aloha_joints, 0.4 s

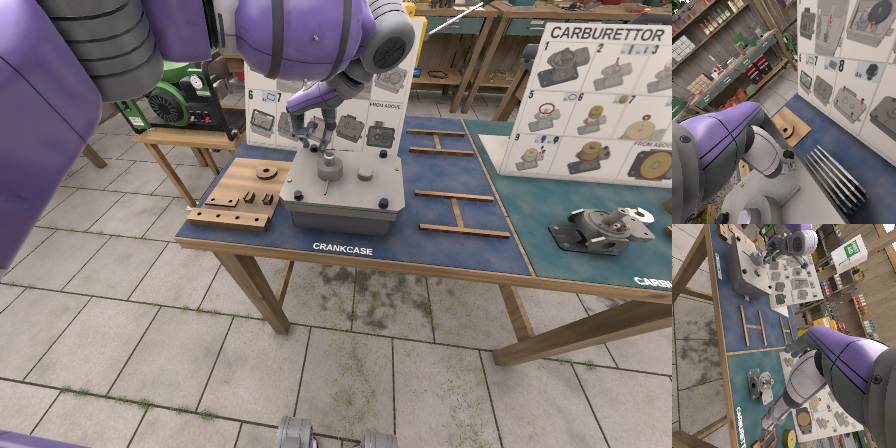R joints 79 137 -33 130 -48 45 137, 348 -386 242, 27 -32 -91, 76 65 0, 96, tips 15 -12 123, 21 106 124, 4 106 125, -13 107 122. L joints 140 12 -110 74 82 -108 132, 597 110 105, 1 5 -100, -24 -97 -5, 9, tips 15 -30 125, 15 -64 125, 7 -43 74, -10 -40 66. Torso joints 349. Base. Camera 184 10 360, 63 8 -77, 13 -99 0
[2.436, 0.204, -1.916, 1.295, 1.436, -1.880, 2.299, 0.10, 0.015, -0.030, 0.125, 0.015, -0.064, 0.125, 0.007, -0.043, 0.074, -0.010, -0.040, 0.066, 1.387, 2.399, -0.568, 2.266, -0.837, 0.781, 2.395, 1.00, 0.015, -0.012, 0.123, 0.021, 0.106, 0.124, 0.004, 0.106, 0.125, -0.013, 0.107, 0.122, 0.349, 0.000, 0.000, 0.000]

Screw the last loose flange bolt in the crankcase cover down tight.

[2.437, 0.209, -1.915, 1.305, 1.431, -1.875, 2.291, 0.01, 0.015, -0.036, 0.125, 0.016, -0.055, 0.126, 0.007, -0.043, 0.073, -0.010, -0.041, 0.065, 1.387, 2.399, -0.568, 2.266, -0.837, 0.781, 2.396, 1.00, 0.015, -0.012, 0.123, 0.021, 0.106, 0.124, 0.004, 0.106, 0.125, -0.013, 0.107, 0.122, 0.349, 0.000, 0.000, 0.000]
